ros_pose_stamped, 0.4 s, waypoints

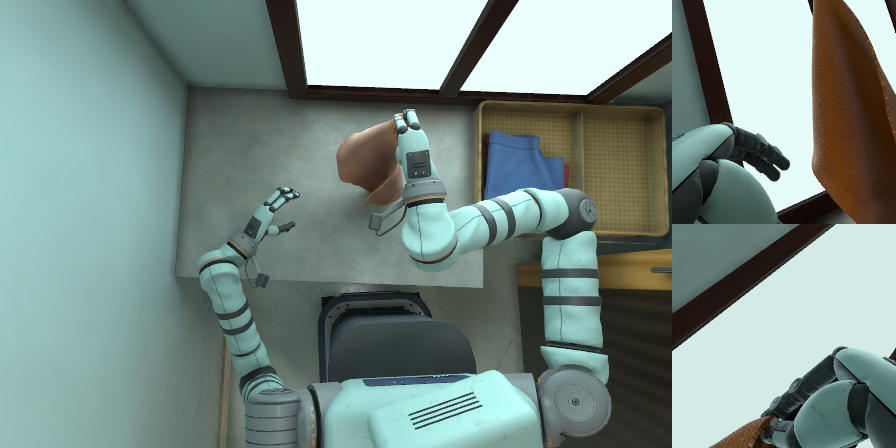R 527 22 1239, 79 6 -62, 61 6 79, 0, tips 13 32 105, 18 40 105, 4 38 105. L 434 221 942, 31 -72 -62, -80 16 -58, 60, tips 12 -3 104, 17 -76 105, 4 -76 106. Base. Camera 280 139 1989, 11 -1 -99, -5 -100 0
right_pose: {position: {x: 0.5268, y: 0.0218, z: 1.2388}, orientation: {x: 0.607, y: 0.663, z: 0.318, w: 0.301}}
right_gripper: {position: 0.0000}
right_thumb: {thumb_x: 0.0129, thumb_y: 0.0316, thumb_z: 0.1047}
right_index: {index_x: 0.0178, index_y: 0.0405, index_z: 0.1050}
right_middle: {middle_x: 0.0037, middle_y: 0.0378, middle_z: 0.1052}
left_pose: {position: {x: 0.4336, y: 0.2206, z: 0.9422}, orientation: {x: 0.486, y: -0.758, z: 0.430, w: 0.069}}
left_gripper: {position: 0.0601}
left_thumb: {thumb_x: 0.0123, thumb_y: -0.0030, thumb_z: 0.1042}
left_index: {index_x: 0.0175, index_y: -0.0757, index_z: 0.1052}
left_middle: {middle_x: 0.0036, middle_y: -0.0755, middle_z: 0.1055}
base: {forward: 0.0000, left: 0.0000, turn_left: 0.000}

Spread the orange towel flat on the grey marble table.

right_pose: {position: {x: 0.5358, y: 0.0246, z: 1.2398}, orientation: {x: 0.621, y: 0.641, z: 0.317, w: 0.320}}
right_thumb: {thumb_x: 0.0171, thumb_y: 0.0662, thumb_z: 0.0852}
right_index: {index_x: 0.0148, index_y: 0.0180, index_z: 0.0915}
right_middle: {middle_x: 0.0046, middle_y: 0.0263, middle_z: 0.0983}
left_pose: {position: {x: 0.4348, y: 0.2139, z: 0.9307}, orientation: {x: 0.546, y: -0.690, z: 0.463, w: 0.105}}
left_gripper: {position: 0.0606}
left_thumb: {thumb_x: 0.0124, thumb_y: -0.0026, thumb_z: 0.1042}
left_index: {index_x: 0.0174, index_y: -0.0759, index_z: 0.1052}
left_middle: {middle_x: 0.0037, middle_y: -0.0757, middle_z: 0.1055}
base: {forward: 0.0000, left: -0.0002, turn_left: 0.000}
